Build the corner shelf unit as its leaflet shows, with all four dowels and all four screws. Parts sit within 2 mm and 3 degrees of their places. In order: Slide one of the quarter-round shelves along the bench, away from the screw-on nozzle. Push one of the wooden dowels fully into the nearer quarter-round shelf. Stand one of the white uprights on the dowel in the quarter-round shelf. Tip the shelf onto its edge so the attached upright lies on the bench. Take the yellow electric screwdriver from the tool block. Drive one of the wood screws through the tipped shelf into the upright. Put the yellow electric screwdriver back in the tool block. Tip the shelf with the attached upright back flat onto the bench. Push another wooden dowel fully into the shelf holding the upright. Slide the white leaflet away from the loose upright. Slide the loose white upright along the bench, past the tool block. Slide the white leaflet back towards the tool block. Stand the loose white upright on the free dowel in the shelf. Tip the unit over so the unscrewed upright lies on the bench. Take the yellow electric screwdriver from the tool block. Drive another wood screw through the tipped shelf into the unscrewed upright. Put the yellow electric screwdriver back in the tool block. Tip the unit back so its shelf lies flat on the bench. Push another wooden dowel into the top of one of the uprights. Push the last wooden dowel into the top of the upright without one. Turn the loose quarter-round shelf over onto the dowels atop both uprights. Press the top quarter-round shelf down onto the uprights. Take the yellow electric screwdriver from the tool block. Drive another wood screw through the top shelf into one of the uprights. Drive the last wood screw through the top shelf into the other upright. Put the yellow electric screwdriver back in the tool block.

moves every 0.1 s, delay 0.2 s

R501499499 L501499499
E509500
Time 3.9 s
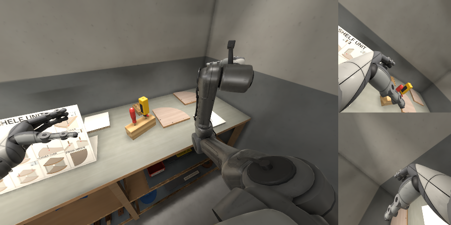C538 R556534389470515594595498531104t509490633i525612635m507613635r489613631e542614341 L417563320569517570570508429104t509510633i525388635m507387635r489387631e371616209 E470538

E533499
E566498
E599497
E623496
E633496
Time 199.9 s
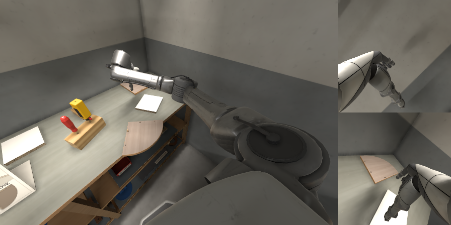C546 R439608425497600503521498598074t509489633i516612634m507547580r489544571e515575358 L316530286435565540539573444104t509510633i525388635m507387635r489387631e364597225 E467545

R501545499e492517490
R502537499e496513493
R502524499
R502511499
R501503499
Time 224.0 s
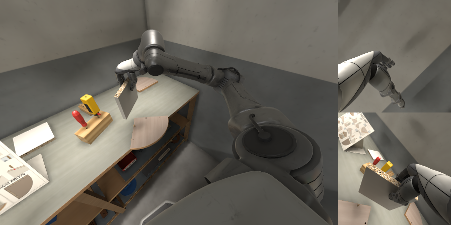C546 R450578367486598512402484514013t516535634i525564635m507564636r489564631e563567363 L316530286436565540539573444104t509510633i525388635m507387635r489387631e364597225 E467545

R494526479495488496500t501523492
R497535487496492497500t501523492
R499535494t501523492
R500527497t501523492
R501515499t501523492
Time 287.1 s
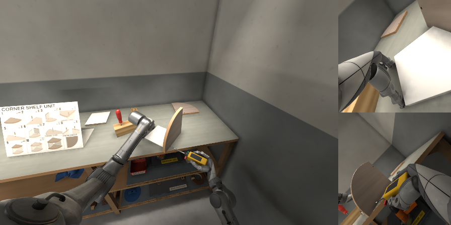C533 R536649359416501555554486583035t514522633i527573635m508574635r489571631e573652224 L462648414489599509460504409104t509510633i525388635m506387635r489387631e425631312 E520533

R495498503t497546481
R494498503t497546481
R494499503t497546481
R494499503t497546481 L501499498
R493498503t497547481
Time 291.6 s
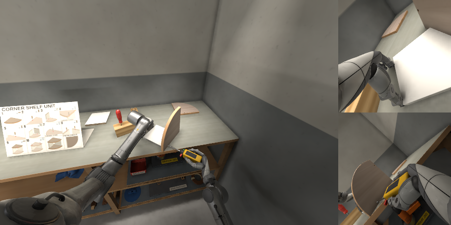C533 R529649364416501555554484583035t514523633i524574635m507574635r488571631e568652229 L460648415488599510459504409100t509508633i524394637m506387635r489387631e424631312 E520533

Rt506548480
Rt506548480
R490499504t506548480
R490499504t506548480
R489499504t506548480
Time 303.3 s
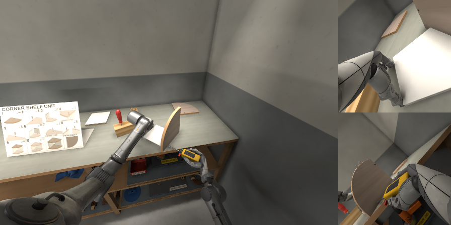C533 R527649365416501554554484583035t514522633i524573635m507574635r488571631e567652230 L460648415488599510458504409100t509508633i524395637m506387635r489387631e424631313 E520533

Rt506548480
Rt506548480 Li503504501
Rt506548480 Li504504501
Rt506548480 Li504503500
Rt506548480 Li504502500
Rt506548480 Li504502500
Rt506548480 Li503503501
Rt506548480 Li503505501
Rt506548480
Rt506548480 Li503504501
Rt506548480 Li503505501
Rt506548480
Rt506548480
Rt506548480 Li503506502
Rt506548480
Rt506548480 Li503505501
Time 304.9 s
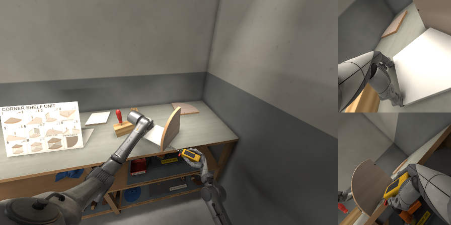C533 R527649365416501554554484583035t514522633i524573635m507574635r488571631e567652230 L460648415488599510458504409100t509508633i524395636m506387635r489387631e424630313 E520533

Rt506548480 Li503504501
Rt506548480 Li504502500
Rt506548480 Li504499500
Rt506548480 Li504498499
Rt506548480 Li504497499
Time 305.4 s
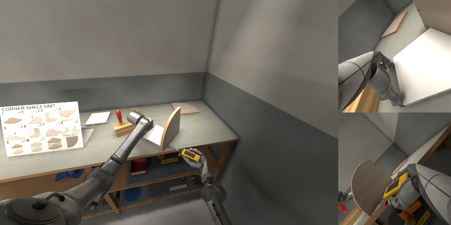C533 R527649365416501554553484583035t514522633i524573635m507574635r488571631e567652230 L460648415488599510458504409100t509508633i524395637m506387635r489387631e424631312 E520533

Rt506548480 Li504497499
Rt506548480 Li504496499
Rt506548480 Li505495498
Rt506548480 Li505495498
R490499504t506548480 Li505495498
Rt506548480 Li504494498
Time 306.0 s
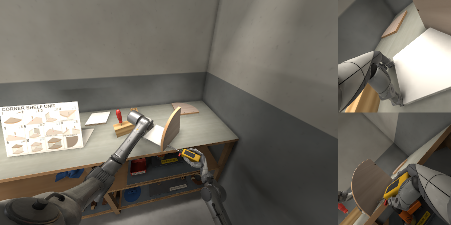C533 R527649365416501555554484583035t514522633i524573635m507574635r488571631e566652230 L460648415488599510458504409101t509506633i525391636m506387635r489387631e424631313 E520533

Rt506548480
R490498504t506548480 Li504494498
Rt506548480
Rt506548480 Li504495498
Rt506548480 Li504495498
R489499504t506548480
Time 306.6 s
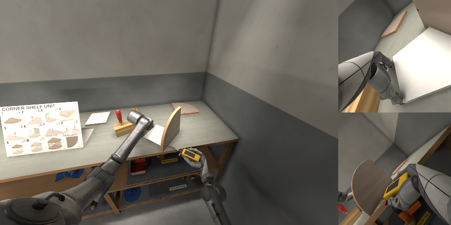C533 R527649365416501555554484583035t514522633i524573635m507574635r488571631e566652230 L460648415488599510458504409100t510504633i525388635m506387635r489387631e424630313 E520533

Rt506548480
Rt506548480
Rt506548480
Rt506548480
Rt506548480 Li504494498
Rt506548480
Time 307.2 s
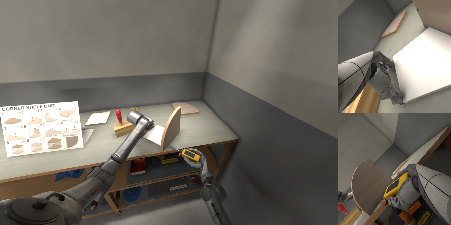C533 R527649365417501555554484582035t514522633i524573635m507574635r488571631e566652230 L459648415488599510458503409100t510504634i525387635m506387635r489387631e424630313 E520533

Rt506548480
Rt506548480r501494498
Rt506548480
Rt506548480
Rt506548480 Li504497499
Rt506548480
Rt506548480
Rt506548480 Li503498499
Rt506548480
Rt506548480
Rt506548480
Rt506548480
Rt506548480 Li504498499
Rt506548480
Rt506548480
Rt506548480
Rt506548480 Li503499500
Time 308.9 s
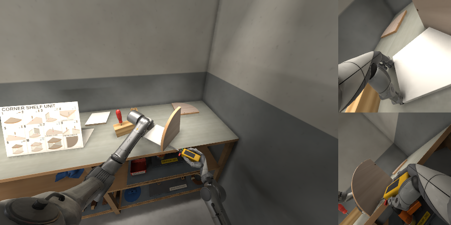C533 R527649365417501555554484582035t514523633i524573635m507574635r488571631e566652230 L459648415488599509458503409100t510504634i525388634m506387635r489387631e424630313 E520533

Rt506548480 Li503501501
Rt506548480 Li503503501
Rt506548480 Li503504501
Rt506548480 Li503504501
Rt506548480 Li503504501
Rt506548480 Li503504501
Rt506548480 Li503505501
Rt506548480 Li503505501
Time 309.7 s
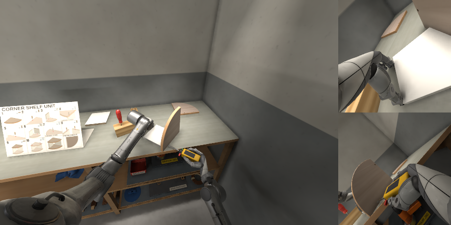C533 R527649365416501555554484583035t514522633i524573635m507574635r488571631e566652230 L459648415488599510458504409100t509506633i524393636m506387635r489387631e424630313 E520533

Rt506548480 Li503505501
Rt506548480 Li503506501
Rt506548480 Li503506502
Rt506548480 Li503507502
Rt506548480 Li503507502
Rt506548480
Rt506548480
Rt506548480
Rt506548480 Li504506501
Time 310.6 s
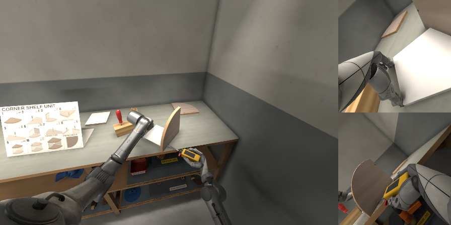C533 R527649365416501554553484583035t514522633i524573635m507574635r488571631e566652230 L459648415488599510458504409100t509508633i524395637m506387635r489387631e424631313 E520533

Rt506548480
Rt506548480 Li504505501
Rt506548480
Rt506548480 Li504506501
Rt506548480 Li504505501
Rt506548480
Rt506548480
Rt506548480
Rt506548480 Li504506502
Rt506548480
Rt506548480 Li504505501
Rt506548480 Li504504501
Rt506548480 Li504503500
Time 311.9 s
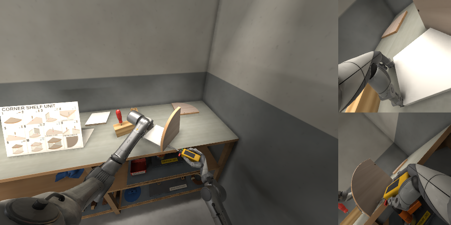C533 R527649365416501554553484583035t514522633i524573635m507574635r488571631e567652230 L459648415488599510458505409100t509508633i525395637m506387635r489387631e424631313 E520533

Rt506548480 Li504502500
Rt506548480 Li504501500
Rt506548480 Li504502501
Rt506548480 Li504502500
Rt506548480
Rt506548480
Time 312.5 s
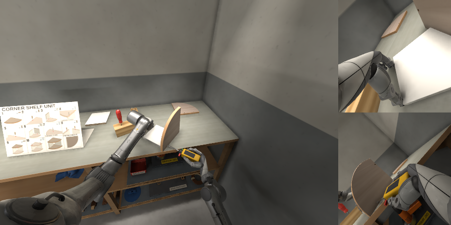C533 R527649365416501554553484583035t514522633i524573635m507574635r488571631e567652230 L459648415488599510458504409101t509507633i525392636m506387635r489387631e424630313 E520533

Rt506548480 Li504500500
Rt506548480 Li504498499
Rt506548480 Li504497499
Rt506548480 Li504496499
R494498502t506548480 L508499496i504496499
R501499498t506548480 L506494498i504495498
R510497492t506548480 L504484498
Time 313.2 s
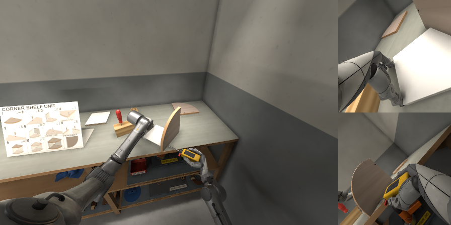C533 R527649365416501554553484583035t514522633i524573635m507574635r488571631e567652230 L459648415488599510458504409101t509507633i525392636m506387635r489387631e424631312 E520533

R520494486t506548480 L503470498i503496498
R525482484t506548480i498471489 L501459498t500501500i501495498
R522466486t506548480 L500454499t499504500i498495499
R517455490t506548480 L499454499i497496499
R514454492t506548480 L499456499e506483519
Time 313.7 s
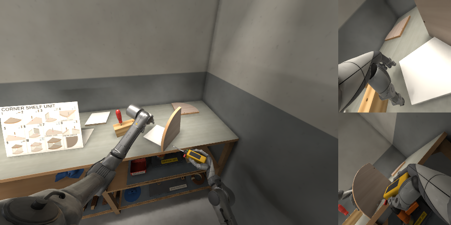C533 R535644360416501555554486583035t514523633i524574635m506574635r488571631e568652224 L460634414488599510459504409101t509506633i528391636m506387635r489387631e424627316 E520533

R512461493t506548480 L500464499
R509471494t506548480 L502474499
R506482496t506548480e505500503 L501484499
Rt506548480 L500492499
Rt506548480
